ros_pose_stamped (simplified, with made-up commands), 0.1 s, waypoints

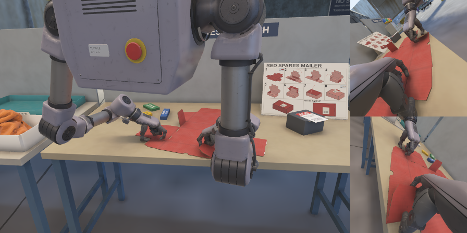R 369 -80 4, -1 -2 -100, 52 86 -2, 30, tips 15 15 108, 24 76 110, 5 43 74, -11 40 67, -27 37 60. L 385 184 4, 7 -11 -99, -47 87 -13, 33, tips 12 -12 110, 24 -77 110, 5 -44 74, -11 -40 66, -27 -37 59. Base. Camera -513 -313 520, 85 37 -37, 38 -92 -4
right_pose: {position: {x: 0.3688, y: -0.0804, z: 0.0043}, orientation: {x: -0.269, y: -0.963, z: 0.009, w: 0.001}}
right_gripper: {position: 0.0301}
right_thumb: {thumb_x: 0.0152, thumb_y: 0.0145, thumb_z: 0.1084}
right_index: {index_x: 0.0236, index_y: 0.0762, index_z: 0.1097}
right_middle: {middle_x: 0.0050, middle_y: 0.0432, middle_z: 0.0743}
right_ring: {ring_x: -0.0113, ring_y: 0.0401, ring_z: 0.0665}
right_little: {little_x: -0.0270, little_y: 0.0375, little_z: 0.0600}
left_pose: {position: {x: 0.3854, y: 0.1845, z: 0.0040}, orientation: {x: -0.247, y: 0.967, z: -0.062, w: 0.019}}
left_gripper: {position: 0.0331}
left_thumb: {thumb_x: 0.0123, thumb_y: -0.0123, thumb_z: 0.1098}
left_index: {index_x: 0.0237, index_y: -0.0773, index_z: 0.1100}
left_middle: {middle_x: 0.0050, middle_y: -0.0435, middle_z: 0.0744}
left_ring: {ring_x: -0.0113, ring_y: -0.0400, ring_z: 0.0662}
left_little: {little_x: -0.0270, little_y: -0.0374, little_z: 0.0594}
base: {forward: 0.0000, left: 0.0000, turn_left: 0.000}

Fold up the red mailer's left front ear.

right_pose: {position: {x: 0.3681, y: -0.0813, z: -0.0019}, orientation: {x: -0.271, y: -0.963, z: -0.004, w: -0.003}}
right_gripper: {position: 0.0266}
right_thumb: {thumb_x: 0.0162, thumb_y: 0.0175, thumb_z: 0.1104}
right_index: {index_x: 0.0236, index_y: 0.0751, index_z: 0.1088}
right_middle: {middle_x: 0.0050, middle_y: 0.0436, middle_z: 0.0737}
right_ring: {ring_x: -0.0113, ring_y: 0.0401, ring_z: 0.0666}
right_little: {little_x: -0.0270, little_y: 0.0375, little_z: 0.0601}
left_pose: {position: {x: 0.3840, y: 0.1774, z: 0.0140}, orientation: {x: -0.243, y: 0.968, z: -0.064, w: 0.016}}
left_gripper: {position: 0.0181}
left_thumb: {thumb_x: 0.0183, thumb_y: -0.0183, thumb_z: 0.1078}
left_index: {index_x: 0.0240, index_y: -0.0775, index_z: 0.1102}
left_middle: {middle_x: 0.0050, middle_y: -0.0435, middle_z: 0.0745}
left_ring: {ring_x: -0.0114, ring_y: -0.0404, ring_z: 0.0665}
left_little: {little_x: -0.0271, little_y: -0.0376, little_z: 0.0600}
base: {forward: 0.0000, left: -0.0004, turn_left: -0.001}
